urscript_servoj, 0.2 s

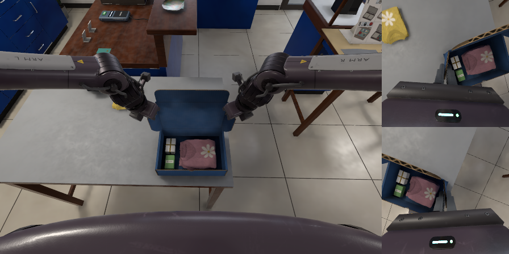R joints 102 41 -124 104 -48 -9 -55, 533 -157 235, 30 12 -95, 43 -90 1, 6. L joints 104 39 -125 104 -47 -8 -54, 533 152 235, 30 -13 -95, -43 -90 -1, 5. Torso joints 914. Base. Head 0 57. Camera 129 0 791, 54 0 -84, 0 -100 0
servoj([1.7887, 0.7089, -2.1587, 1.8157, -0.8413, -0.1523, -0.9556]) # right
rq_move(241) # right
servoj([1.8070, 0.6851, -2.1859, 1.8148, -0.8230, -0.1445, -0.9351]) # left
rq_move(242) # left
set_torso([0.914])
set_base([0.000, 0.000, 0.0000])
set_head([-0.0014, 0.9996])

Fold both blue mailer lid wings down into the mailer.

servoj([1.7802, 0.7067, -2.1617, 1.8106, -0.8306, -0.1589, -0.9595]) # right
rq_move(237) # right
servoj([1.7760, 0.6884, -2.1597, 1.8043, -0.8323, -0.1583, -0.9470]) # left
rq_move(237) # left
